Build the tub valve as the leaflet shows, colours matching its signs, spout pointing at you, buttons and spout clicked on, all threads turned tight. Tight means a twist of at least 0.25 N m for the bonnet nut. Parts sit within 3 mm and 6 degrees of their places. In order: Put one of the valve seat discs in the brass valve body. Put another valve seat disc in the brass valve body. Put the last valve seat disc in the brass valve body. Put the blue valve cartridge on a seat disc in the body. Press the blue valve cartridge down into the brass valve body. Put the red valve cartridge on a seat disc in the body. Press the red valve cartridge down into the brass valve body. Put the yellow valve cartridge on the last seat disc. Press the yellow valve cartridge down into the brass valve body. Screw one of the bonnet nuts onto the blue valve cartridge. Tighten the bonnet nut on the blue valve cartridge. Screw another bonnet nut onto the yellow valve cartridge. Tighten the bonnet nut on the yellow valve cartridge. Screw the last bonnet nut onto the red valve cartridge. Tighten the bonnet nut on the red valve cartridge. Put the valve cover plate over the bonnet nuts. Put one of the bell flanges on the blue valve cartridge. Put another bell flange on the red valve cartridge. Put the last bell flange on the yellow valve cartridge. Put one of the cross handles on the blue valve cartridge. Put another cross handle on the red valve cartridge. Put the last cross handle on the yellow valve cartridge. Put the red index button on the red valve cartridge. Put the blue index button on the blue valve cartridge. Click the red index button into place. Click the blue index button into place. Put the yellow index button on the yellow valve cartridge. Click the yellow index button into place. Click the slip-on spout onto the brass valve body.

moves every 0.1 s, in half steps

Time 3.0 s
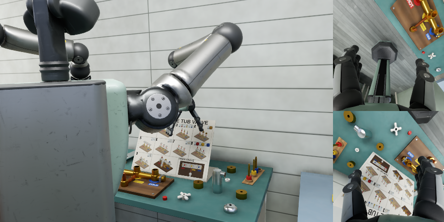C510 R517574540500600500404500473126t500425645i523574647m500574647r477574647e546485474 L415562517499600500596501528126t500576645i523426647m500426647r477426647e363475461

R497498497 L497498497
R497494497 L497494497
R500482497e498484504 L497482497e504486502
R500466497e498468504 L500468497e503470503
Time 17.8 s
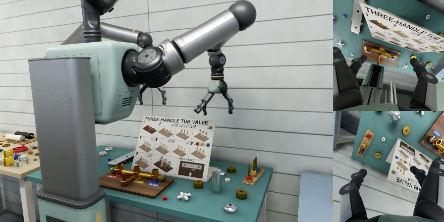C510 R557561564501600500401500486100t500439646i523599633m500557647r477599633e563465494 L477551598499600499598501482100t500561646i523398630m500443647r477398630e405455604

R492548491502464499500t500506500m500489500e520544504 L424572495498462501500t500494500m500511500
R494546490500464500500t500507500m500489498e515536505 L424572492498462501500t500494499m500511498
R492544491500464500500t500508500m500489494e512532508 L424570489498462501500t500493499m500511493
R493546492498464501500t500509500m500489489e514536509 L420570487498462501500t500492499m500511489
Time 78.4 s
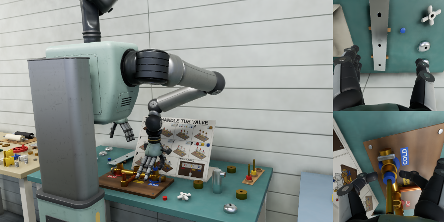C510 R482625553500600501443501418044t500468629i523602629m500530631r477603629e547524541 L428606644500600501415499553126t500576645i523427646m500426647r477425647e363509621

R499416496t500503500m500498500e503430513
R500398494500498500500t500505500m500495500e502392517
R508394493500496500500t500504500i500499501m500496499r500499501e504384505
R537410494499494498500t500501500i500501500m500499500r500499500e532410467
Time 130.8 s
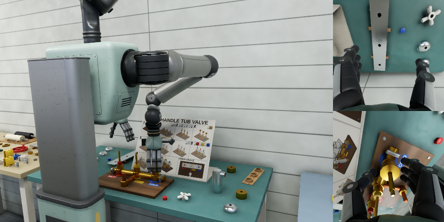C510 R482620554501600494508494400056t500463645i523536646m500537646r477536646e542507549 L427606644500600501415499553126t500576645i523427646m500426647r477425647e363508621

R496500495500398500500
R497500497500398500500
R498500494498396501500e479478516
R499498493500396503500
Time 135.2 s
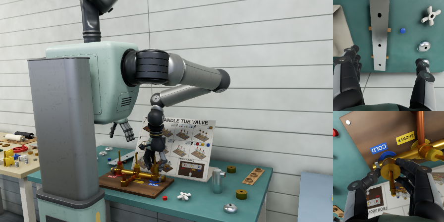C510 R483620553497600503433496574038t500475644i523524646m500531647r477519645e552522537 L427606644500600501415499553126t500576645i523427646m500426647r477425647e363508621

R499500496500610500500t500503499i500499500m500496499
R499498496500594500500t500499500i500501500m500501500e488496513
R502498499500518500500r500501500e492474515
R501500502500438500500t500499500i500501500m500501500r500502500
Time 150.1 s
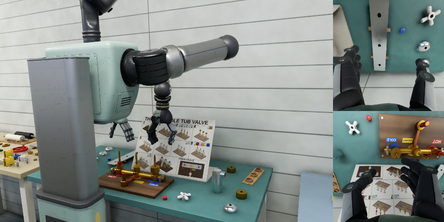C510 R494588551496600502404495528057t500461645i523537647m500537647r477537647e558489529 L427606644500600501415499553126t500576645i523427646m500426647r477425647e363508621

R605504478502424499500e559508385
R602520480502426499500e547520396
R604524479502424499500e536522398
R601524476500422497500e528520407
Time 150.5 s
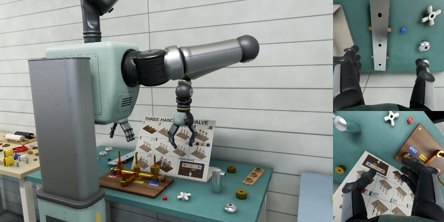C510 R517592547495600500404495474057t500461645i523537647m500537647r477537647e570492504 L428606644500600501415499553126t500576645i523427646m500426647r477425647e363508621

R600524472500422497500e519520415
R597524466502422499500e515526410
R592524457502424499500
R589524447502424496500
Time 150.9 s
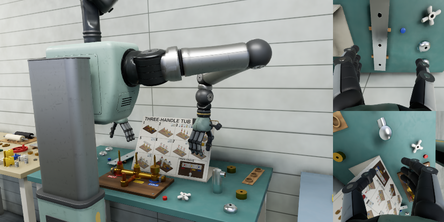C510 R538598539496600498433495425057t500461645i523537647m500537647r477537647e573497484 L428606644500600501415499553126t500576645i523427646m500426647r477425647e363508621

R585524442502422496500
R581522438500424497500
R578522435500424497500
R576526434500424497500
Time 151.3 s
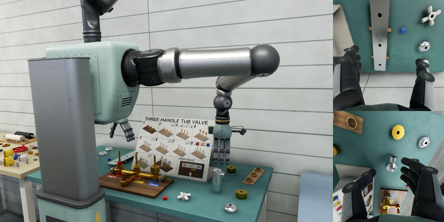C510 R556603525498600496484496401057t500461645i523537647m500537647r477537647e572503464 L428606644500600501415499553126t500576645i523427646m500426647r477425647e363508621

R573534437500424497500
R568542441500426497500
R551552455500434497500
R535560470500440497500
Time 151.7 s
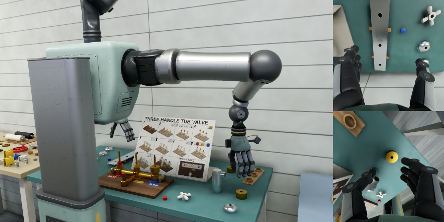C510 R569614514501600496535496406057t500461645i523537647m500537647r477537647e568508452 L428606644500600501415499553126t500576645i523427646m500426647r477425647e363508621

R518554484500452497500
R506542492502464499500
R500522497502482499500
hold
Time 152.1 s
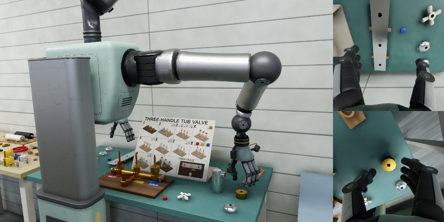C510 R571622513502600497554496416057t500461645i523537647m500537647r477536647e569509453 L428606644500600501415499553126t500576645i523427646m500426647r477425647e363508621

hold
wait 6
R497498500
hold
hold
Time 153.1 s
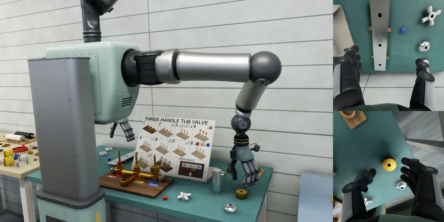C510 R571622513502600497554496416057t500461645i523537647m500537647r477536647e569509453 L428606644500600501415499553126t500576645i523427646m500426647r477425647e363508621

hold
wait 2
R493516495
R491536492
R491546492e506514519 Le504500499
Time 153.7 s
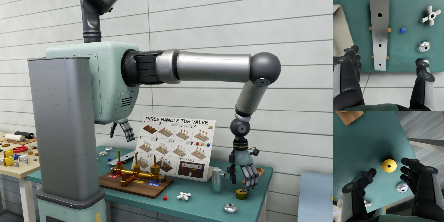C510 R570627512502600497554496416057t500461645i523537647m500537647r477536647e569509455 L428606644500600501415499553126t500576645i523427646m500426647r477425647e363508621

R493546495t500502500i500498500m500498500r500498500e504514520
R495536497t500505500i500495500m500495500r500495500e506510519
R496526498t500509500i500491500m500491500r500491500
R499512498t500511500i500489500m500489500r500489500
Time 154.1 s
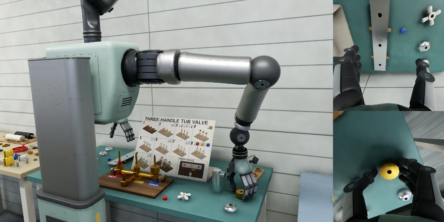C510 R570634512502600497554496416047t500467645i523531647m500531647r477531647e570512459 L428606644500600501415499553126t500576645i523427646m500426647r477425647e363507621

R499502498t500502500i500499500m500498500r500498500
Rt500504499i500500499m500499499r500500499
Rt500508498i500499499m500497499r500499499
Rt500512496i500495498m500494498r500496498
Rt500510497i500496499r500496499
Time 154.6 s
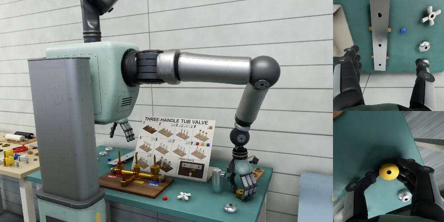C510 R570635512502600497554496416040t500472644i523527646m500530647r477527646e570512459 L428606644500600501415499553126t500576645i523427646m500426647r477425647e363507621

Rt500511497i500493499m500489498r500493499
Ri500495500m500487498
Rt500509498
Rt500510498i500496500m500485497r500497500
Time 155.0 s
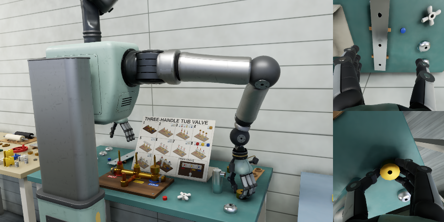C510 R570635512502600497554496416039t500474644i523523645m500530647r477520645e570512459 L428606644500600501415499553126t500576645i523427646m500426647r477425647e363507621

Rt500511498
R497496500
R497490500t500512497m500485497r500499500
R499484498
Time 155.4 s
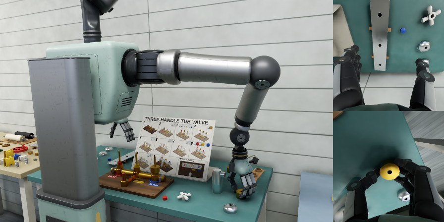C510 R570634512502600497554496416039t500474644i523522646m500530647r477519645e570512458 L428606644500600501415499553126t500576645i523427646m500426647r477425647e363507621

R499474498
R497466500t500512497i500496499m500484497r500499500
R497462500
R497464500
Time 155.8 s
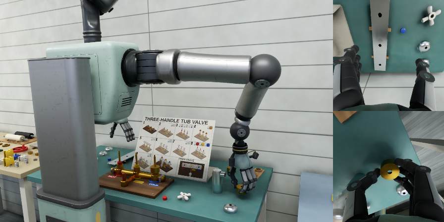C510 R570628512502600497554496416039t500474644i523522646m500530647r477518645e569510455 L428606644500600501415499553126t500576645i523427646m500426647r477425647e363507621

R499478498
R499492498
hold
hold
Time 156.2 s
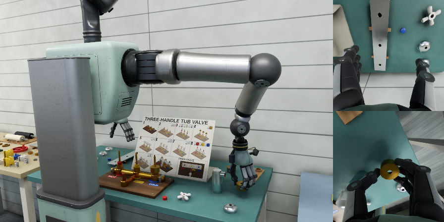C510 R570625512502600497554496416039t500474645i523522646m500530648r477518645e569510453 L428606644500600501415499553126t500576645i523427646m500426647r477425647e363507621

R497476500500490500500
R493454501500482500500
R487434506502474499500
R479424513502468499500t500511497m500485496
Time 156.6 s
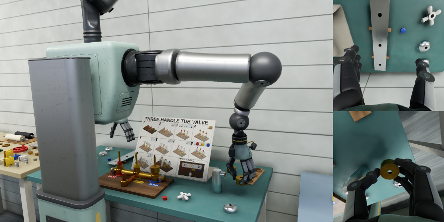C510 R569617513503600498564497423039t500474645i523522646m500530648r477518645e567509450 L428606644500600501415499553126t500576645i523427646m500426647r477425647e363507621

R467424523500464500500
R455430534499462498500
R445444540499462498500
R438454548500462500500
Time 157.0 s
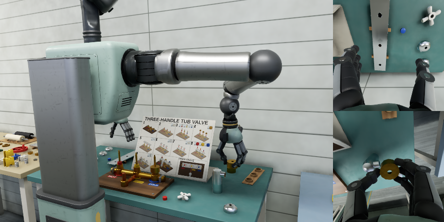C510 R560603519504600499582496443039t500473645i523522646m500530647r477518645e568507452 L428606644500600501415499553126t500576645i523427646m500426647r477425647e363507621

R433468551500462500500
R430478550500464500500
R427484553500464500500e520484594 Le501500502
R425490551500462500500e516478600
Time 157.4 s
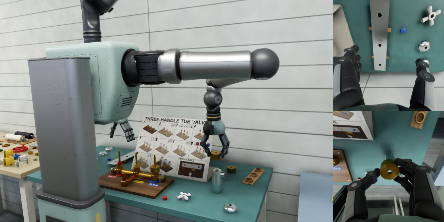C510 R545598530504600500595496469039t500473645i523522646m500530647r477518645e573505468 L428606644500600501415499553126t500576645i523427646m500426647r477425647e363507621

R425490551500462500500e510472606 Le504508502
R423492548500464500500e504472608
R422490544500464500500e492470613
R419490541500462500500e485470614
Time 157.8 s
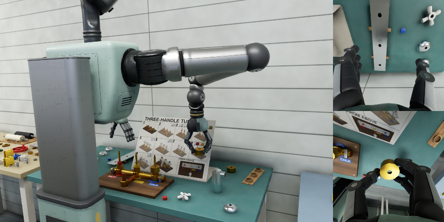C510 R529596541505600501600495496039t500473645i523522646m500530647r477518645e573499492 L428606644500600501415499553126t500576645i523427646m500426647r477425647e363508621

R418490537500462500500e478478609
R420490535500464500500e471482604
R417490532500464500500e460470609
R414490529502462499500e450468607
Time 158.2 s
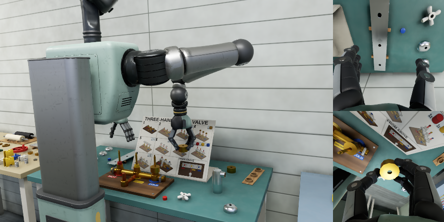C510 R512595549505600502597495524039t500473645i523522646m500530647r477518645e566493516 L428606644500600501415499553126t500576645i523427646m500426647r477425647e363508621

R413490525500462500500e449480597
R416490522500464500500e446490587
R415490521500462500500e439492585
R415494518500462500500e433496579
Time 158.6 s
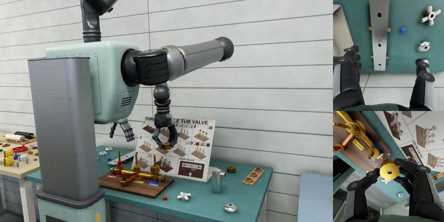C510 R493593555505600503586494551039t500473645i523522646m500530647r477518645e553490537 L427606644500600501415499553126t500576645i523427646m500426647r477425647e363508621

R414494519501464502500e428498573
R414498519500464500500
R418502515500464500500
R424508516500466500500
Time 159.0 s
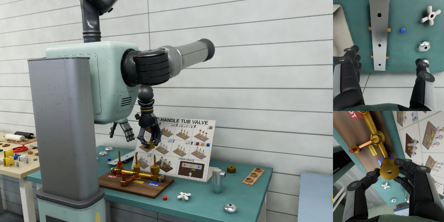C510 R475593559505600504569494572039t500473645i523522646m500530647r477518645e536490552 L427606644500600501415499553126t500576645i523427646m500426647r477425647e363508621

R444516512500474500500
R466522506501480502500
R484516500501488502500
hold
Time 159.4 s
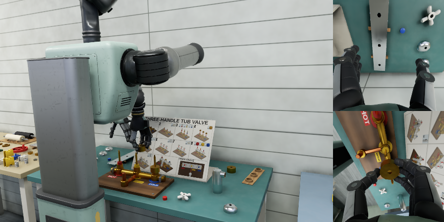C510 R466597561504600505556494582039t500473645i523522646m500530647r477518645e528493558 L427606644500600501415499553126t500576645i523427646m500426647r477425647e363508621

hold
hold
hold
hold
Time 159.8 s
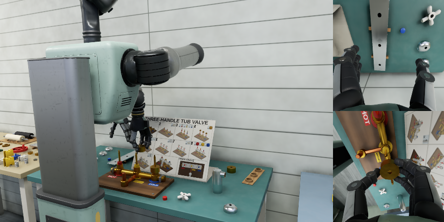C510 R466597561504600505556494582039t500473645i523522646m500530647r477518645e528493558 L427606644500600501415499553126t500576645i523427646m500426647r477425647e363508621

hold
R505498496
R506498495
hold
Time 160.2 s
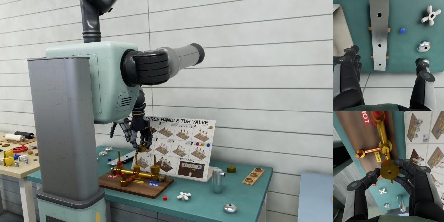C510 R466597561504600505556494582039t500473645i523522646m500530647r477518645e528493558 L427606644500600501415499553126t500576645i523427646m500426647r477425647e363508621

Rt500510498i500496498
hold
hold
hold
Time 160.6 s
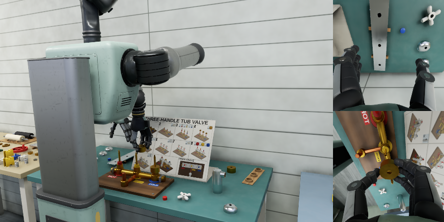C510 R466597561504600505556494582039t500473645i523521645m500529647r477518645e529493558 L427606644500600501415499553126t500576645i523427646m500426647r477425647e363508621

hold
hold
R483500504499500498500
R467506510
R465518512
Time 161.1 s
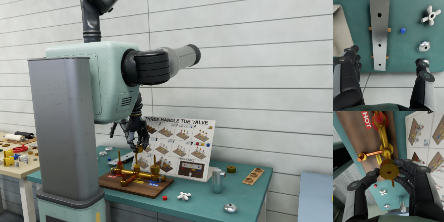C510 R462599563504600504556494582039t500473645i523521645m500529647r477518645e524494560 L427606644500600501415499553126t500576645i523427646m500426647r477425647e363508621

R477526507
R491526502
R499522498
R502512496i500498500m500487497r500501500
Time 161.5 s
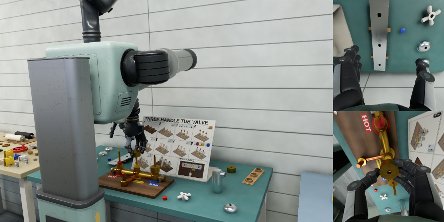C510 R460605564505600504556494582039t500473645i523521645m500529647r477518645e521499562 L427606644500600501415499553126t500576645i523427646m500426647r477425647e363508621

R500506497
R500506497
R500510497
R500512497t500510497
